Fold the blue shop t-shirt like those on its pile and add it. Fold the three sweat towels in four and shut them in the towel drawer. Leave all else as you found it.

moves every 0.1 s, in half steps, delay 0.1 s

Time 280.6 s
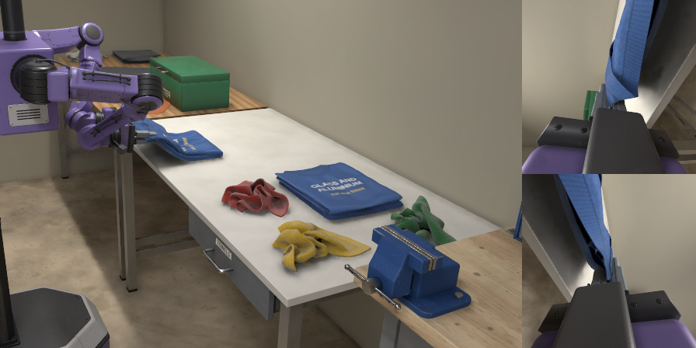C521 R417657734587513547511401506011e423599666 L395657776587513547489599493010e343583803

R525448515494500508500 L525450513496500508500
R525452515496500510500 L527452515494500508500
R523460513496500508500 L523460513494500508500
R518470509498500506500 L518470509496500506500
R510482506 L510482506
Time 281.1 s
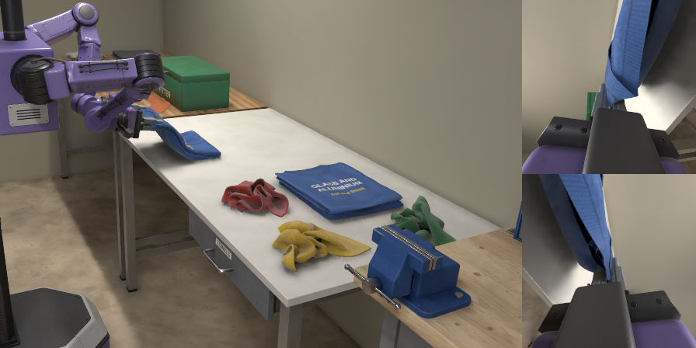C521 R422647737586520547517402510011e423585664 L400647779586520546483598490010e340567801

hold
hold
hold
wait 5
R508486504498500502500 L508486504500500502500
R516470507 L514470507498500504500
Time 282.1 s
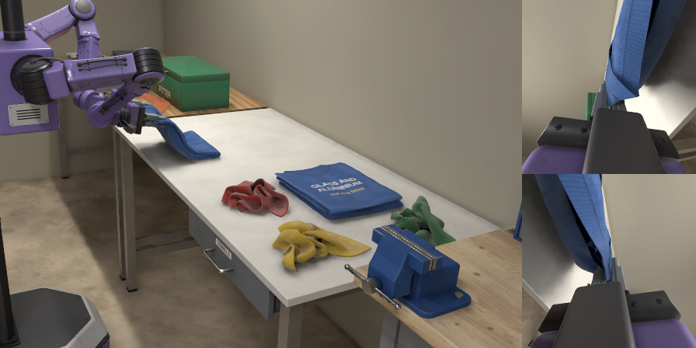C521 R423646738586521547518402510011e423584664 L401646779586521546482598490010e339565800

R527450513496500504500e499454474 L525452513
R531440515496500506500 L529440515496500506500
R533432516496500508500 L533432516496500506500
R533428518496500508500 L535428518496500508500
R533428518496500508500 L535428518496500508500
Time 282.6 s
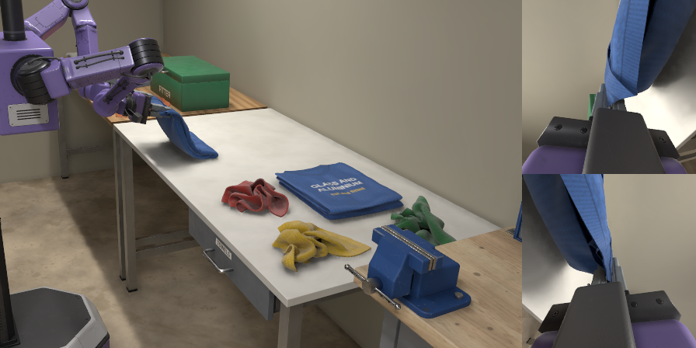C521 R429635740585525546522403512011e422573658 L406635782585525546478597488010e331552797

R535428518496502506500 L535428518496500508500
R535428516496502506500e492462464 L533428516496500506500
R533426516496500506500 L533426516496500506500
R533426516498500506500 L533426516496498506500
R531426517 L531424517
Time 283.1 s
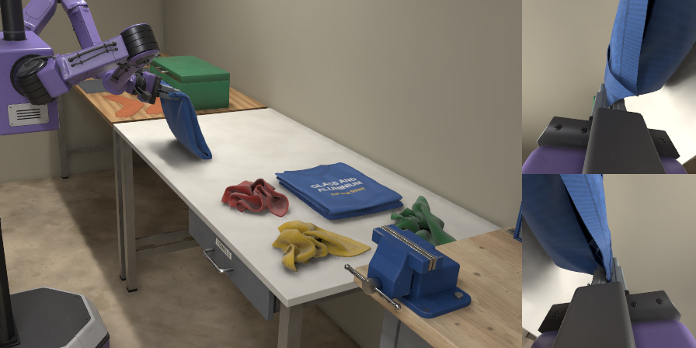C521 R436620744584531545527405515011e420564651 L413620786584530545473595486010e320541794

R531426517498500504500 L531424517
R531424517 L531424517498500502500
R531424517e489478481 L531424517
R531424517500500502500e491482482 L531424517498500502500
R529424515500500502500e491484486 L529424515
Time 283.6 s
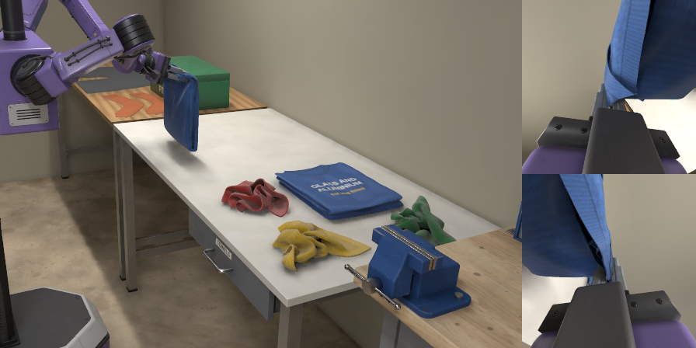C521 R443605748583533545529406516011e417558646 L420605790583533545471594484010e312535790

R529424515500500502500e491482488 L527426513500500502500
R523436511498500502500 L523436511
R516450509 L516450509e486496501
R510472506 L510470506e490504510
L504486504498500500500
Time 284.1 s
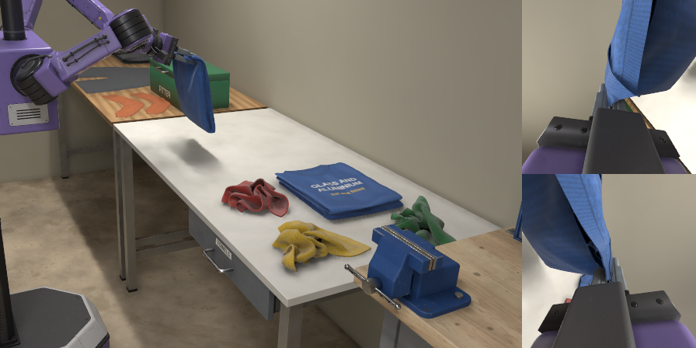C521 R448592750583534544530406517011e416555645 L425591792583534545470594484010e309533788

hold
hold
hold
hold
hold
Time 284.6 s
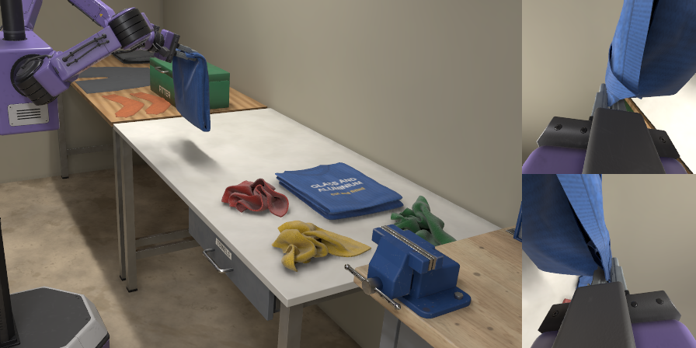C521 R448591751583534544530406517011e416555645 L425590792583534545470594483010e308533789

hold
B502500495
B506500483
B512500466
L506502498 B518499451
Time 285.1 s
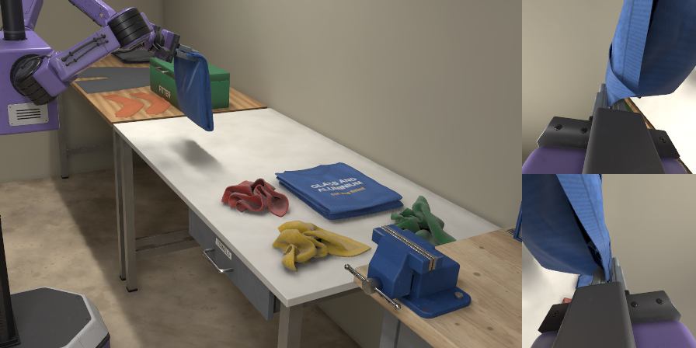C521 R450590748584534542530406516011e416555641 L429590790584534542470594484010e315533790

R508502496 L510502496 B523499439
B526498431
L504500496 B527498427
R498498496 L498498496500502500500 B528498426
B527498430
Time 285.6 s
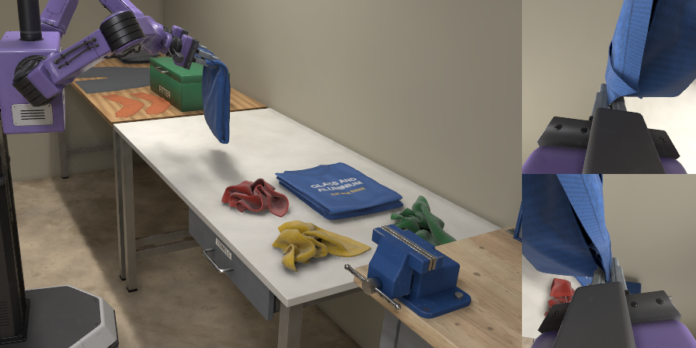C521 R473591717591534521533406508011e413555621 L462591763591534522467594492010e352533790

B524498435
B520499445
B515499459
R494498502 L496498502 B510499474
L494498506 B505500489
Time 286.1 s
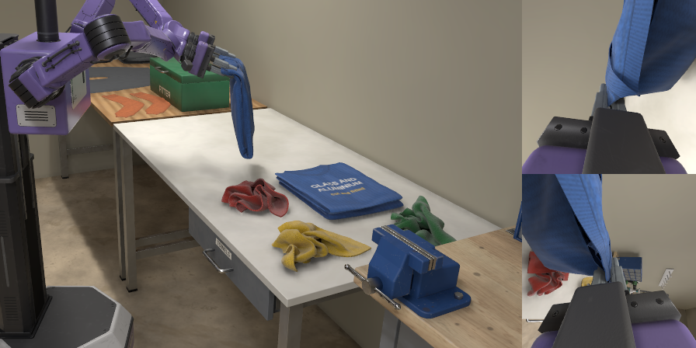C521 R486591688594535503534406501010e408555607 L484591735594534503466594499010e378533785

R496498508 B507500499
R498498506 B515500503
B527500503
L510506500502498502500 B538500504
B548500505
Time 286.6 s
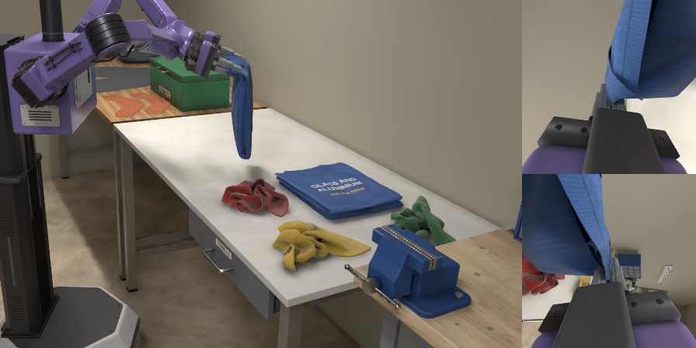C521 R492590688594534502534406502011e419555608 L491590735594534502466594499010e388533786

B556500506
L502500502500500500500 B562500506
B567500506
B570500506
B571500506
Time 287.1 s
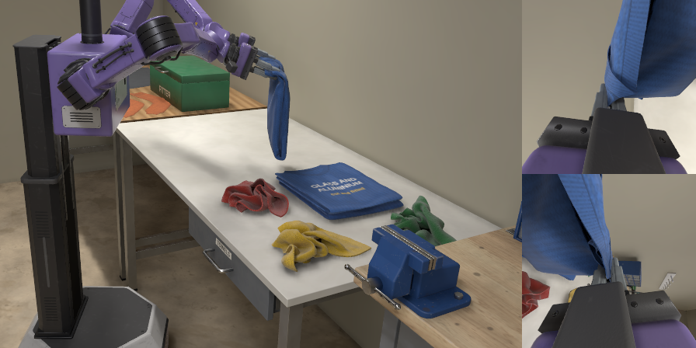C521 R524590692594534504534406502010e453555611 L522590739594534504466594499010e419533787

B569500506
B567500506
B562500505
B556500505
B547500504
